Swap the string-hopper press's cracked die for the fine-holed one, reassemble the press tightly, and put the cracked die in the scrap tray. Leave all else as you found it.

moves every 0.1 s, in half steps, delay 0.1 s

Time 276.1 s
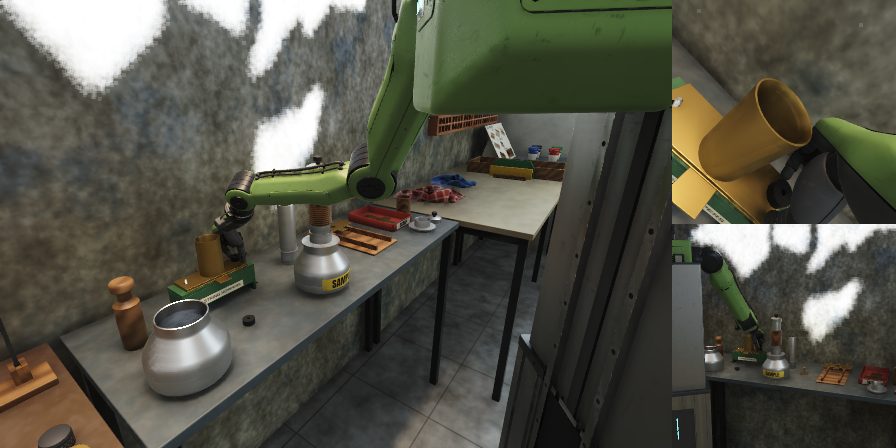C520 R437593458514597519418500557020t515522624i515572625m506544574r490540566e521531418

Rt501503500i501497500
R500500500500500500500t502512496i502489496m500500498r500500498
Rt503524491i504477491m500500497r500500497
R500500500498502501500t504531487i505470487m500500497
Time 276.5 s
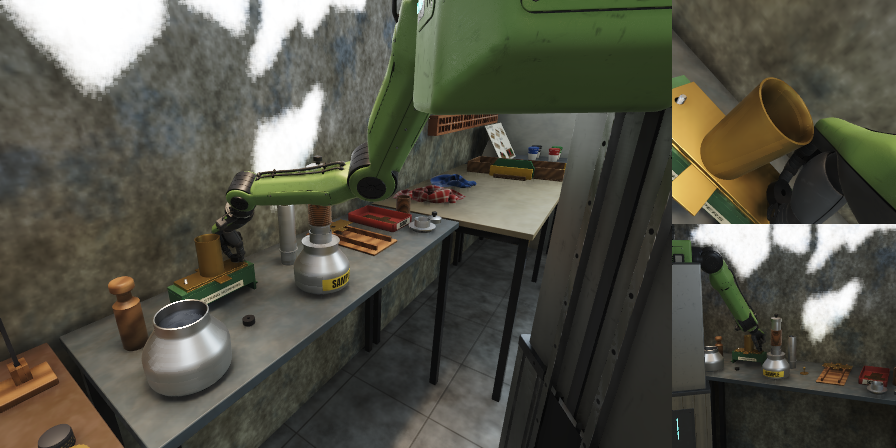C520 R437593458513597520417500556011t515529624i516565625m506544573r490540565e521532418

R500498500493514504500i505472488m500500497r500500497
R501498502489528509500t504531487i505470487m500500497r500500497
R501498504485538514500m500500497
R502498503483542518500m500500497r500501497
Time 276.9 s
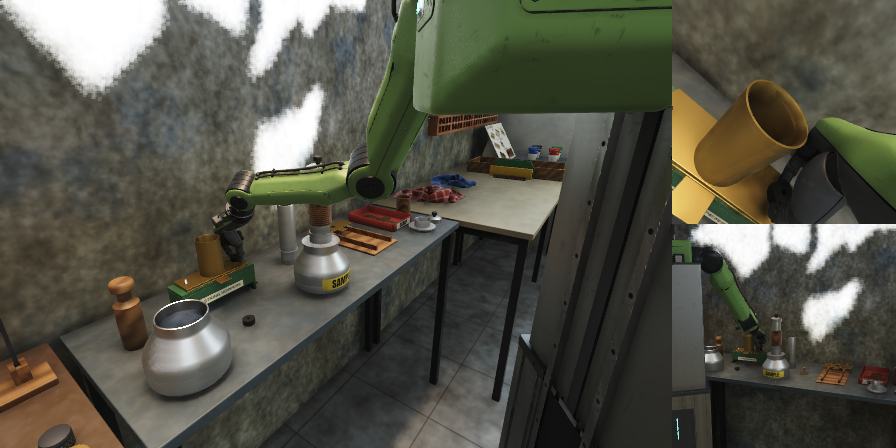C520 R437593458511599513425500566010t514530624i515565625m507544569r490540561e521531418

R502498503484544520500
R504498502484542520500t506531487m500500497r500501497
R505498504485542524500
R507500503485540529500m500500497r500501498
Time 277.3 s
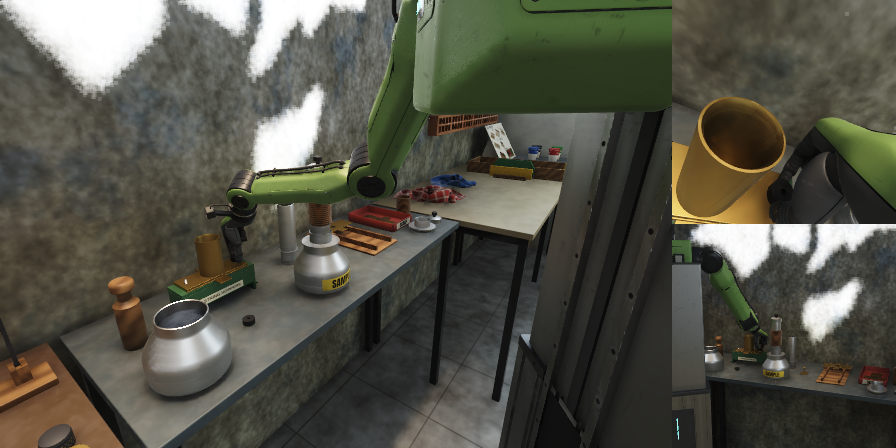C520 R437593458498600499449500586009t513530624i516565625m507544565r490541558e521531418

R507500503486536533500
R508500502487530535500
R508502502487522535500
R507502500490514533500
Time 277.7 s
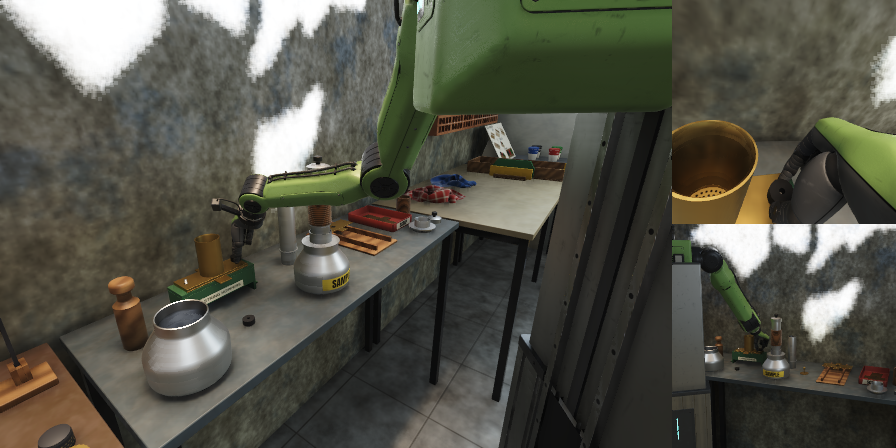C520 R437593458471595492473500596009t514530624i516565625m507544563r490542556e529532420

R504500499494508520500
hold
hold
Rt505524491i503477491m500501500r500501499
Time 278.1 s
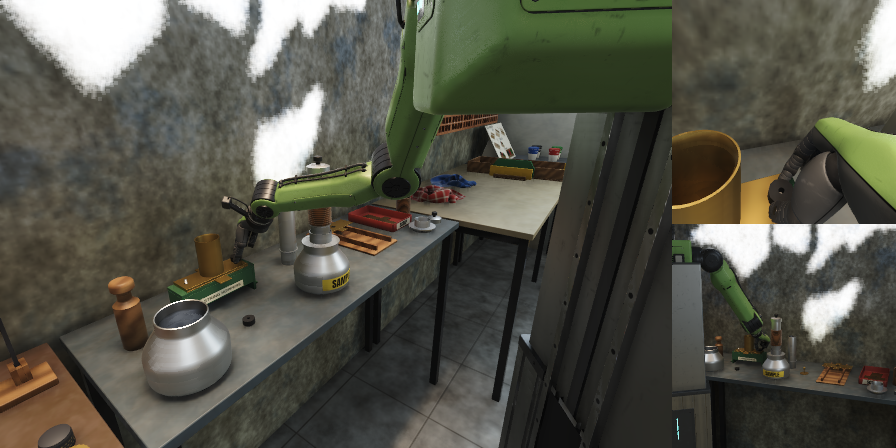C520 R438593458462592490476500597009t514530624i516565625m507544563r490542556e532532421

Rt502508498i501492498r500501500
Rt500499500i500501500m500499500r500499500
Rt500498500i501502500m500499500r500499501
Rt500497500i500503500
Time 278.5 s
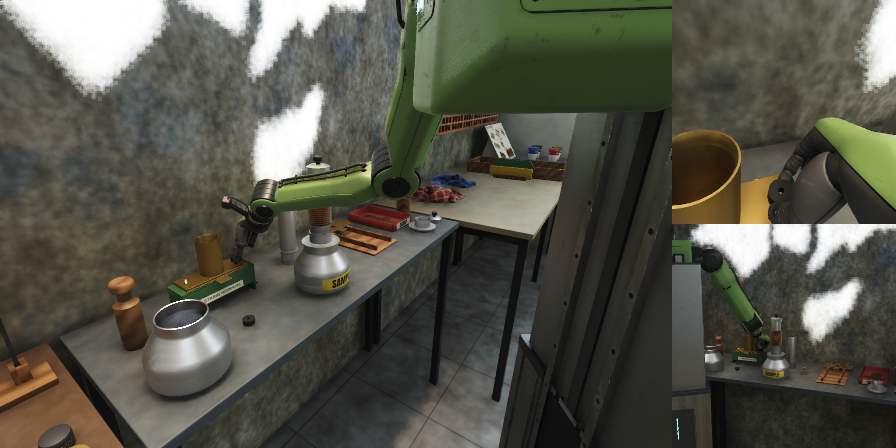C520 R438593458462592491476500597013t513528624i516567625m507544563r490542556e532532421

Rt500496500i500503500
Rt501492500i499507500m500500505r500499504
Rt501494500i499505500m500500506r500499505
Ri499502500m500501507r500499506
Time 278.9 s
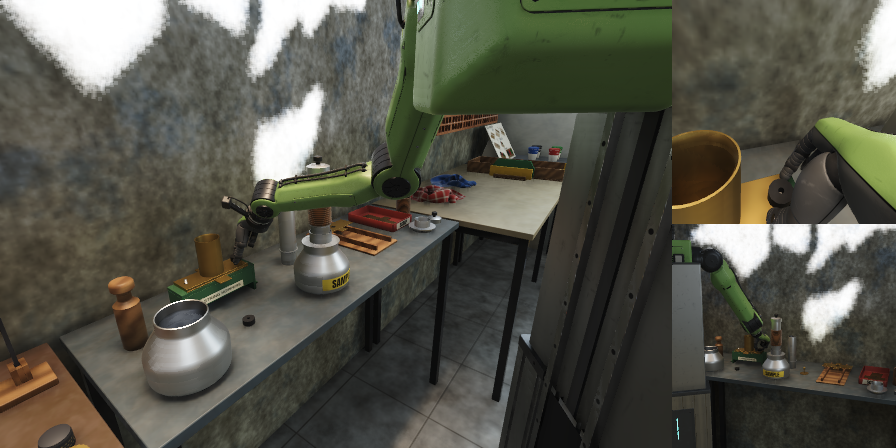C520 R438593458462592491476500597021t514522624i516573625m507543566r490541559e532532421

Rm500500506r500499505
R500500500501500497500r500499504
R497498499505496485500m500500503
R494498499509488473500
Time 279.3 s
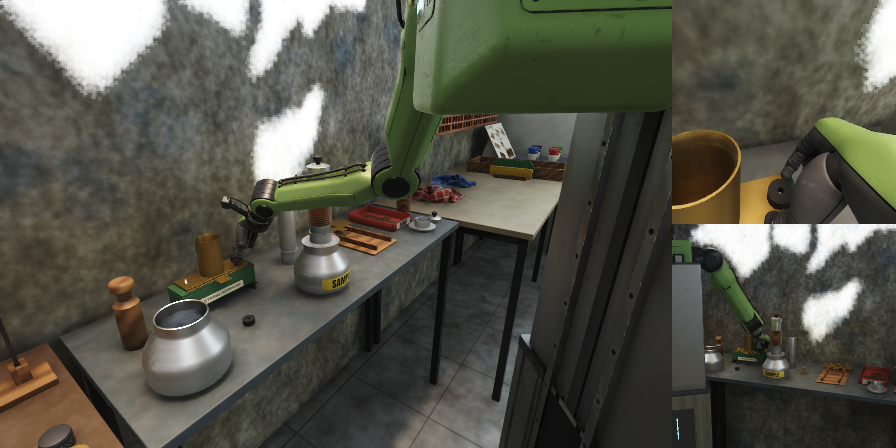C520 R438593459464593491476500597023t514520624i515573625m507543573r490540565e532532421

R492498498511480466500
R492498498514472462500
R493498497513466465500
R493498497514462470500
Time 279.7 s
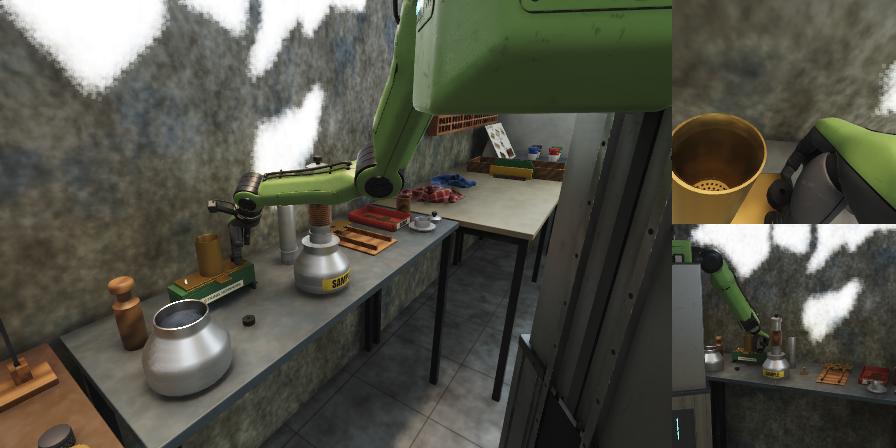C520 R437593458489599496460500592023t514520624i515573625m507544574r490540565e525531419

R496500498514460474500
R496500498516458477500
R497500495516456480500
R497500495517456482500
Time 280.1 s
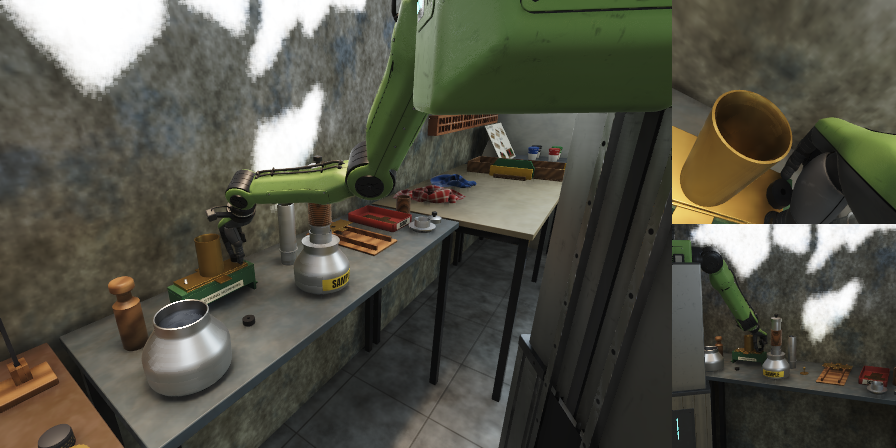C520 R437593458508599508432500574024t514520624i515573625m507544574r490540565e520531418

R497500495517462486500
R499500496513468491500t501503500i500497500
R501500497508482495500t500511500i500489500
Ri500489500
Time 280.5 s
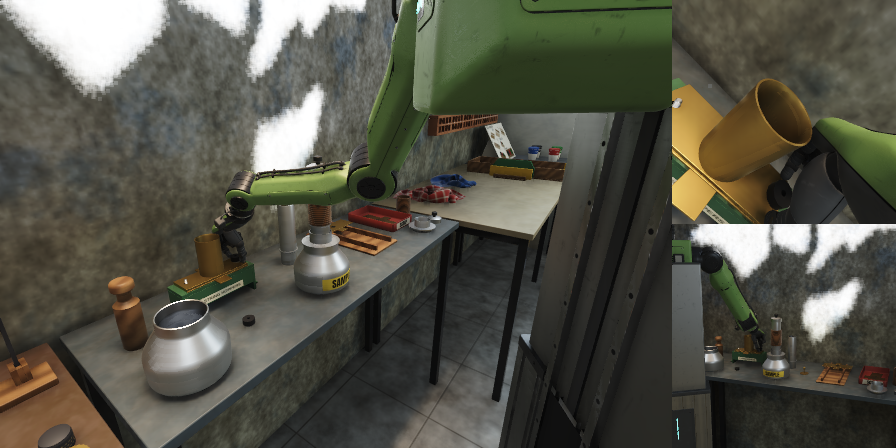C520 R437593458513597519418499557021t515522624i515571625m507544574r490540565e521532418

Rt500504501i500498500
R499500498500500500500t501506498i501492497m499500499
Rt502519493i503480492m500500497r500501497
Rt504530487i506469486r500500497
Rt503526490i505474489m500500497
